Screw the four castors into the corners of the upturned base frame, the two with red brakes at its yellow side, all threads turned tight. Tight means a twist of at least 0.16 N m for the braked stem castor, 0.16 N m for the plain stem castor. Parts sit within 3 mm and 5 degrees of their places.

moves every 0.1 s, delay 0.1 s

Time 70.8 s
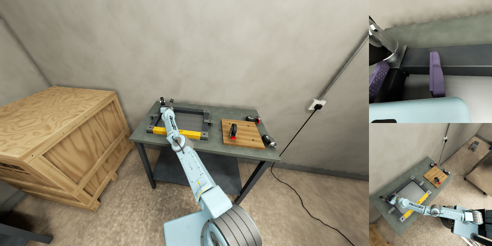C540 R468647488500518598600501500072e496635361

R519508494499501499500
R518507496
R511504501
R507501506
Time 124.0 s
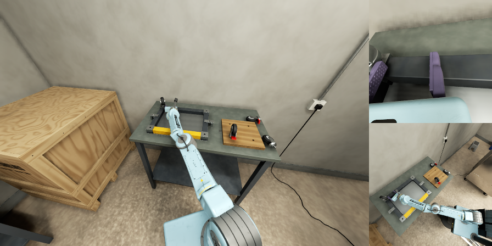C540 R477649491501518598600500499072e502635364

R472500490500500500500
R474497491500499500500e479503492
R483496494e471507486
R497499495e466509483
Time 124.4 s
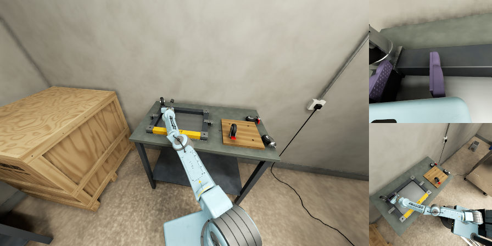C539 R469649488501518598600500499065e498635362

R511502496
R515500497
R511500497
R510499500
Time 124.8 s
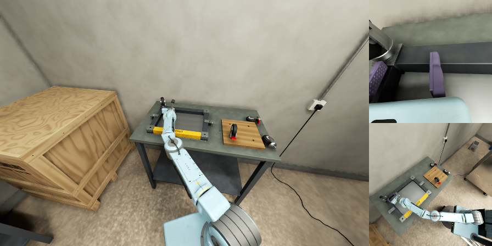C540 R473650487500519598600500499072e487636356

R509500505
R508501509
R507502509
R505497509
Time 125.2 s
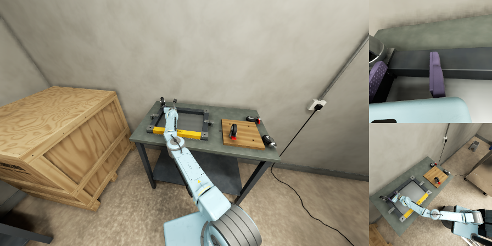C540 R476649489501519598600500499072e489635358

R505499509e541495517
R500505503e532494513
R487505496e508497502
R475502491e490499496
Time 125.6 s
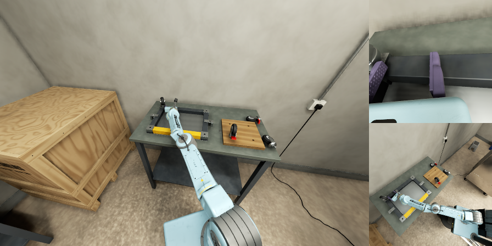C540 R477650491501518598600500499072e503635364

R473500489
R476497492e476504490
R487498494e467512485
R503501496e467509484
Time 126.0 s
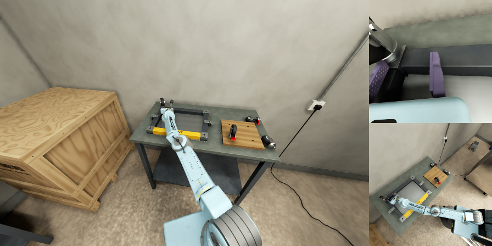C539 R468649488500518598600500500072e497635362

R516499497e476501487
R514500497
R511500498
R509499502
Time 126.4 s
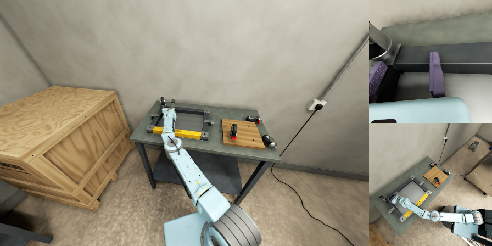C540 R473649487500519598600500499072e486636356

R508501506
R508502509
R506499509
R505498509
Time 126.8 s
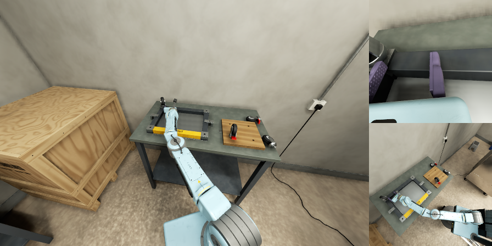C539 R476649489501519598600500499072e490636359

R505501507e540493518
R496505500e526494511
R484509494499500500500e507496503
R476505491e490500497
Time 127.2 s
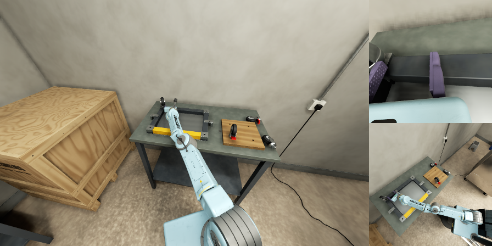C540 R476650491501518598600500499071e502635364

R472499490
R478495493e475505489
R491497495e465509483
R503498495e461505481
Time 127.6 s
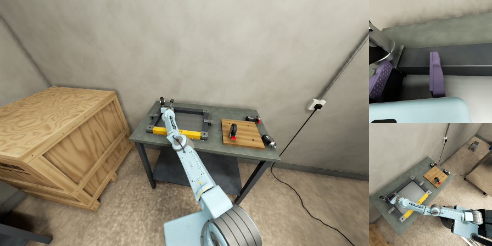C539 R469648488501518598600501499068e498635362

R515502495500501499500
R516502496501501500500
R510501497
hold
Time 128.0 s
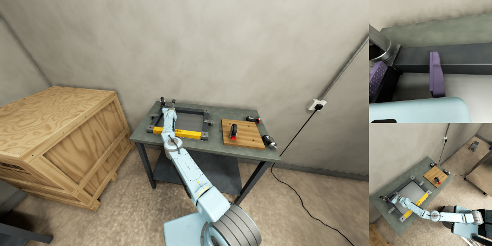C540 R474649486501518598600501499072e486635356

hold
R500501500
hold
hold
R510499504
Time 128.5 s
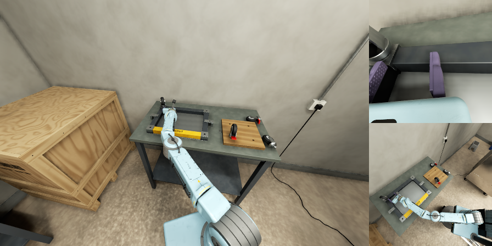C540 R474650486501519598600500499072e484632356

R519498509
R523494511
R518490509500500500500
R510481504
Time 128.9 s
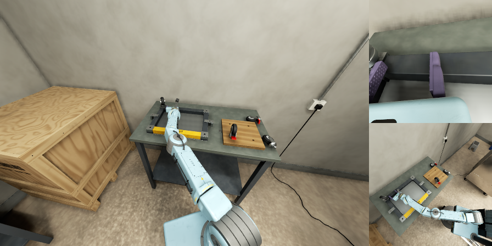C540 R482648489501519598600500499072e489630359

R503477501
R495476496
R493481493
R490488490
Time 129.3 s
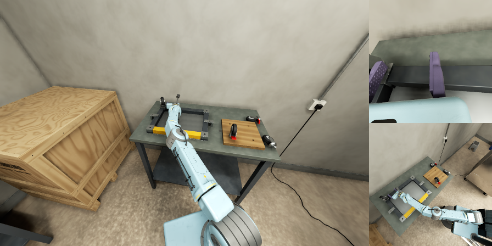C540 R482639489501519598600500499072e490621359

R490497490
R492501493
hold
hold
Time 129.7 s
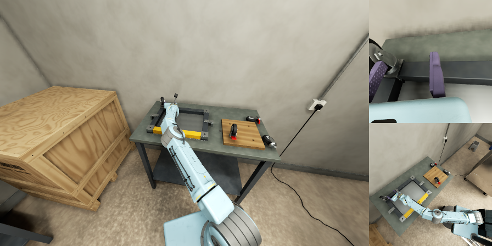C539 R479637486501519598600500499072e486614356

hold
R499500500
R498500499
R495500499
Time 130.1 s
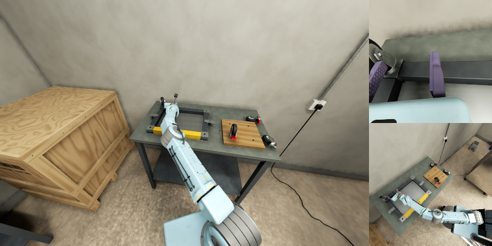C540 R478637486501519598600500499072e485614356

R494500498
R494500498
R493500498
R492500498
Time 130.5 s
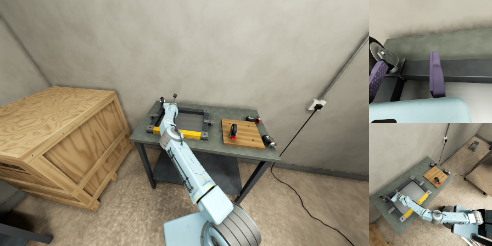C540 R477637485502519598600500498070e484615355

R491501497
R489501497
R488501497
R487500498
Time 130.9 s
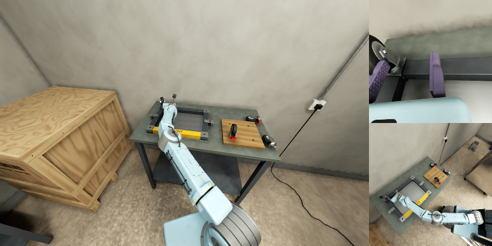C540 R476637484503519598600501497067e481617354

R485500497
R483501497500497499500
R500500500500500500500
hold
